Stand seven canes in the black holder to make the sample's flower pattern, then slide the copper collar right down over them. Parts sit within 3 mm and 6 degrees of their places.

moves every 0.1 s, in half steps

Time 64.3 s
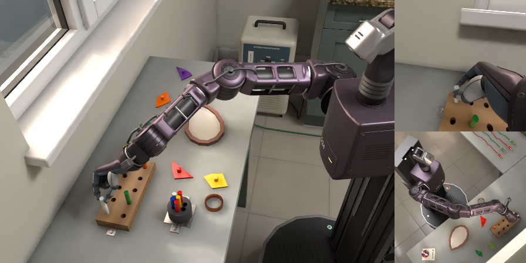C544 R430694394475581447410500543002t513528604i513549605m505537558r492534552l483533547e511653455

R513424499t501505499i501495498r500501498e511456505
R527430499m500500499l500501499
R556450499
R583472498
R604490499e519442551
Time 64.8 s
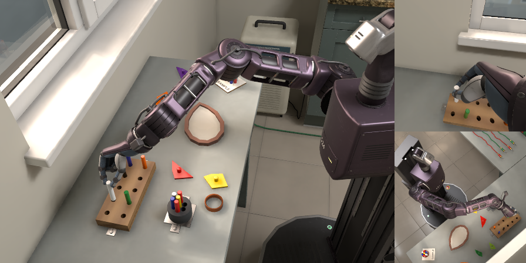C544 R441680394474581447410500543002t513528604i514549605m505537556r492535550l482534545e514640462

R613498497e522446543
R617500496e524452535
R617500496e521460529
R612502499e521466520
R604502497e518470511
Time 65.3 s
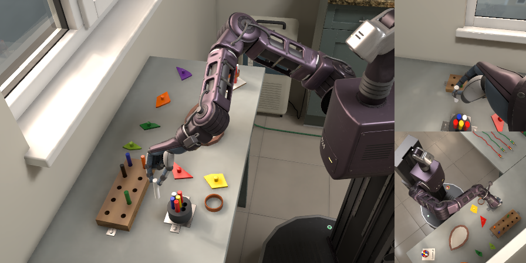C544 R469679394474581447410499543002t513528604i514549605m505537556r492535550l482534545e520629470

R582508497e514480504
R553510496
R526512497
hold
hold
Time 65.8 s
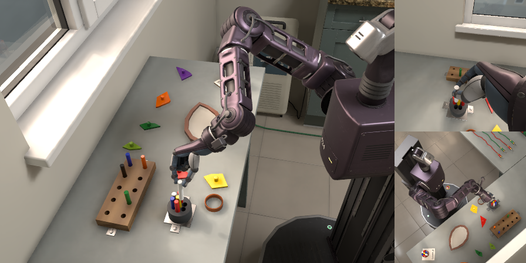C544 R481681394474581447410500543002t513528604i514549605m505537556r492535550l482534545e522626470

hold
R502502499
R504510499
R504526499
R502540499
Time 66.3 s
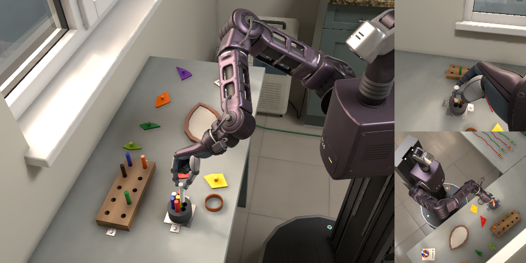C544 R481685394475581447410500543002t513528604i514549605m505537556r492535550l482534545e521627470

R501544498
R501540498t501506498r500501499
R502532499e492512492
R502524499
R502512499
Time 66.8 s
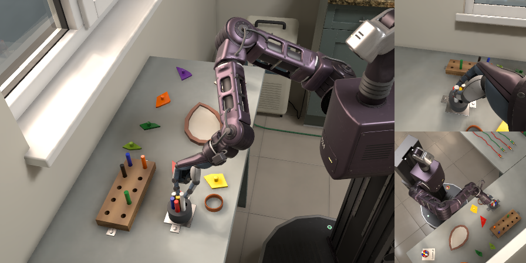C544 R481693394475581447410500543002t513529604i514549605m505537556r492535549l482535545e518632468

hold
hold
hold
R501510498
R501518498t501504499i500496499
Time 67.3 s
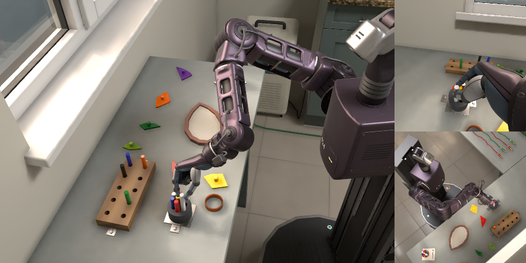C544 R481695394475581447410500543002t513529604i514549605m505537556r492535549l482535545e518633468

R501516498t500501500i500499500
Rt500499500i500501500
R502500499t500497500i500503500
Rt500497500
hold
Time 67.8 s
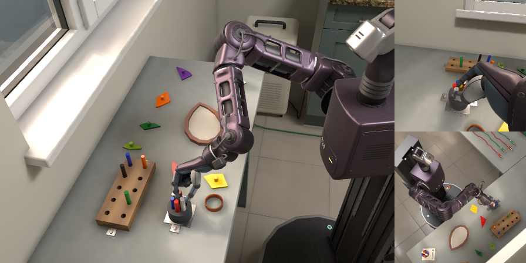C544 R481697394475581447410500543006t513526604i513552605m505537556r492535549l482535545e517634468

Rt500498500i500502500m500500502r500500502l500500501
Rm500499503
hold
Rt500499500i499501500m500500502r500500502l500500501
Ri499501500m500500502l500500501
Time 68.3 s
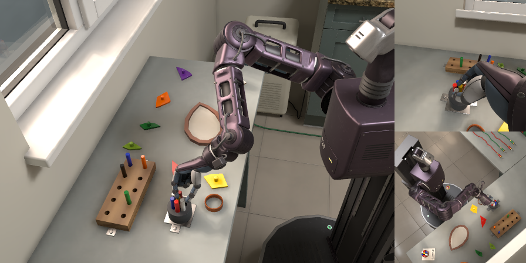C544 R481697394475581447410500543008t513524604i513554605m506536559r492535552l482535546e517634468

Rm500501503l500500501
Ri500501500m500500502r500500502l500500501
Rl500500501
Rm500500501
R501496498t500497500i500503500r500499501l500500501
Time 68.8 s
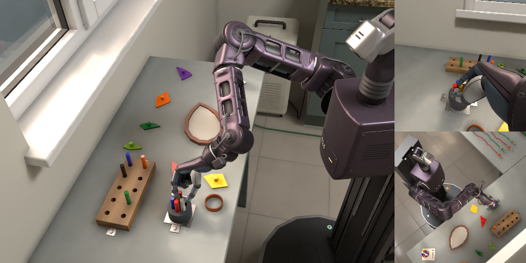C544 R481697394475581447410500543009t513524604i513555605m506536562r492535554l482534548e517634468

R500484500
R494474507r500499501l501498502
R482472522
R462480540e507492541
R445488558e508498554
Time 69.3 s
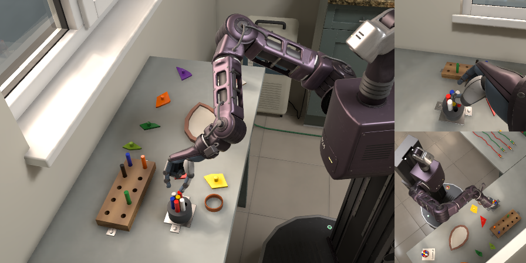C544 R475691400475581447410500543013t513521604i513558605m506536562r492534555l482533550e518632473

R434494569
R428498576
R428498576
R426500575e507516550
R429500572e506514539
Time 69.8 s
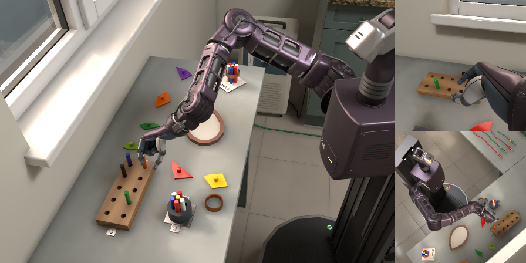C544 R456691419475581447410500543013t513521604i513558605m506536562r492534555l482533550e520636488

R429500570e505516535
R434504567e503518528
R442512561e499522520
R454518548e496522514
R474524528
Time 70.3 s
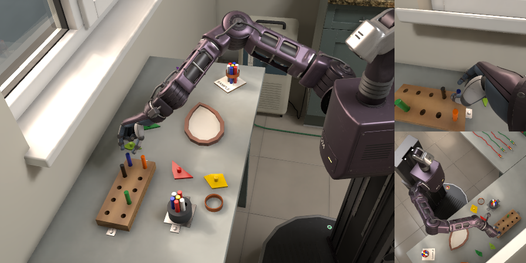C544 R441694435475581447410500543013t513521604i513558605m506536562r492534555l482533550e520641494

R491522510
R500514500
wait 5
R503498497
hold
hold
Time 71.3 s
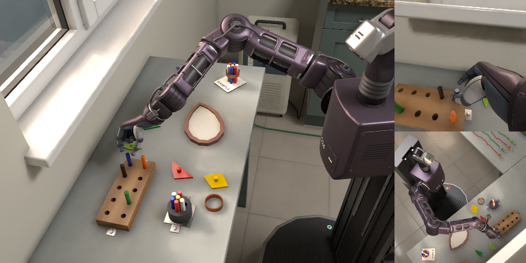C544 R441697435475581447410500543013t513521604i513558605m506536562r492534555l482533550e519643494

R502498499
hold
Rt500502500i500498500
R502504499
R502512499t500501500i500499500
R502518499t500501500i500499500
R502516499t500505499i500495499m500500498r500500499l500501499
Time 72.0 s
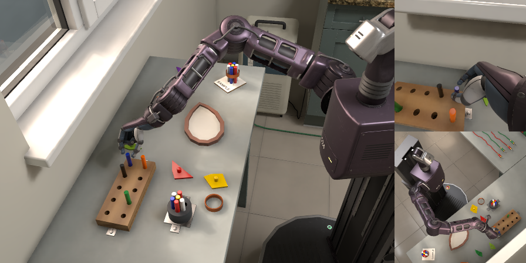C544 R441699435475581447410500543011t513523604i513556605m506536562r492534555l482533550e519644495

R502510499t500499500i499500500m499500500r499500500l500501500
Rt500503499i500496499m500500499r500500499l500500499
Rt500498501i500501501m500500501r500500501l500500501
Rt500503500i500496500m500501500r500500499l500500499
Rt500502501m500500501r500500501l500500501
Rt500504500i500495500
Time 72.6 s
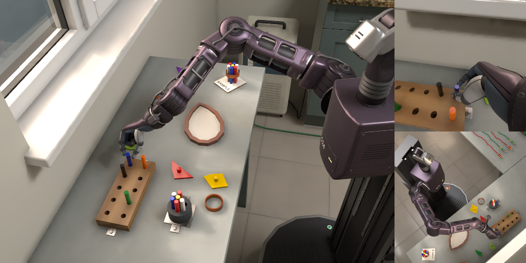C544 R441700435475581447410500543006t513526604i513552605m505537561r492534555l482533549e518645495

Ri501496500m500500501
Rt500504500i501496500
Rt499500500i500499500
Rt500504499i500496499m500500499r500500499l500500499
Rt500505498i500494498m500500497r500500497l500500498
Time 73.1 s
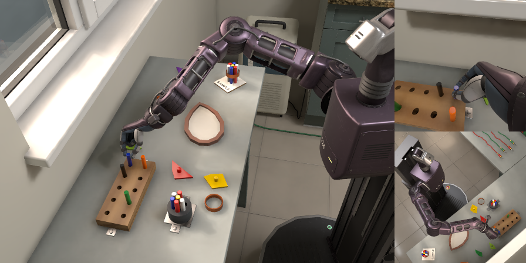C544 R441700435475581447410500543003t513527605i513550606m505536562r492534556l482533550e518645495

Rt501506498i501493498
R501488496m500500497l501500498
R501472496m500500497r500500498l501500498e504498507
R502450499t501506499r500500498
R502434499m500500497r500500498l500500498
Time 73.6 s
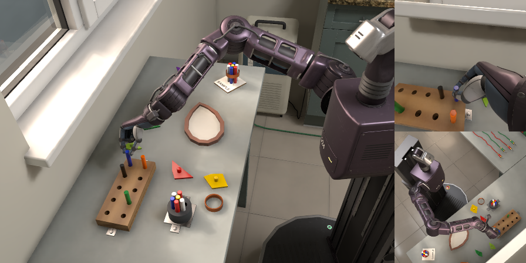C544 R441696435475581447410500543002t513528604i513548605m505537558r492534552l483533547e519644495

R505426495
R513428489
R530442473i501495498r500501499l500501499
R547462457e511468490
R564482441e509468484
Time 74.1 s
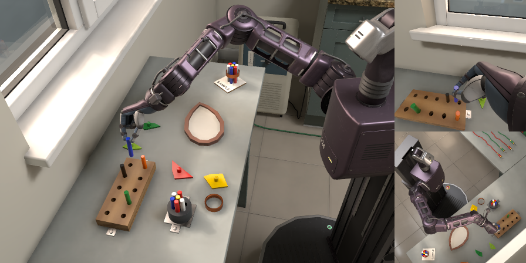C544 R446680430475581447410500543002t513528604i513549605m506537556r492534550l482534545e522636495

R575494431e504472476
R580498426e501476471
R580498426e501476465
R580500426e501476459
R580500426e498476452
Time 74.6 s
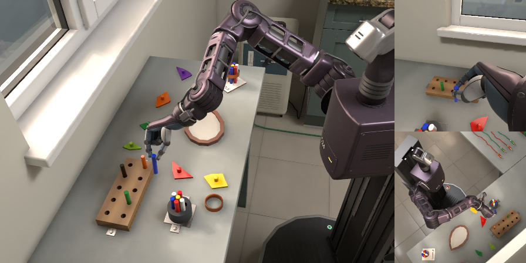C544 R466679412474581447410500543002t513528604i513549605m506537556r492535550l482534545e523629486

R577500430e499478448
R572500434e500480446
R555506449e500488454
R538510465
R519510482
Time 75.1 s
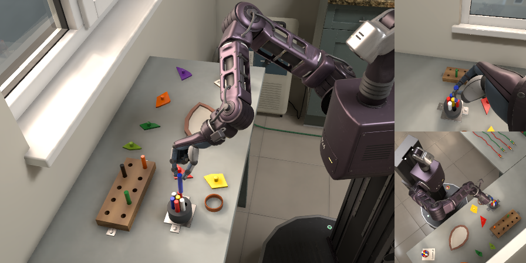C544 R481681398474581447410500543002t513528604i513549605m506537556r492535550l482534545e523625474

hold
R502500499
hold
hold
R502502499
R502510499
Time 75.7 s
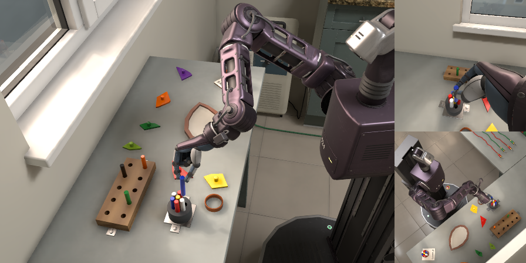C544 R482682397475581447410500543002t513528604i513549605m506537556r492535550l482534545e522625474

R502526499
R502540499
R502544499
R502540499e488518492
R502534499e491514494
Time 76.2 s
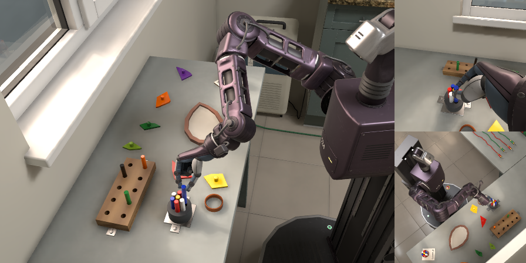C544 R482691397475581447410500543002t513528604i513549605m506537556r492535550l482534545e519630472

R502524499e493512494
R502514499e496508499
Re498502499
hold
hold
hold
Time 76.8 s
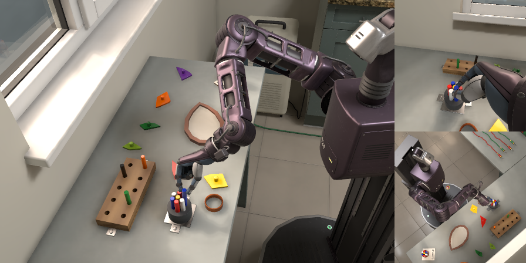C544 R482694397475581447410500543002t513528604i513549605m506537556r492535550l482534545e518632472

R500510500
R500520500t501505499i500496499
R501516498t500502500i500499500
R501506498t500499500i500501500
Rt500496500i500503500
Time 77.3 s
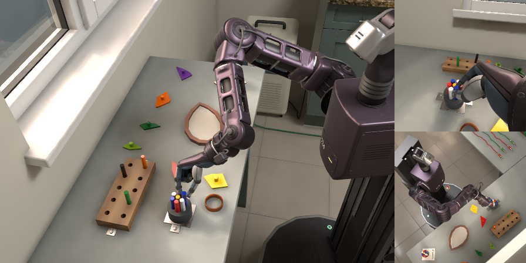C544 R482697397475581447410500543003t513527605i513550606m506537556r492535550l482534545e517634471

Rt500495500i500504500
hold
Rt500498500i500503500m500500502r500500502l500500501
Rm500499502
Rm500500502
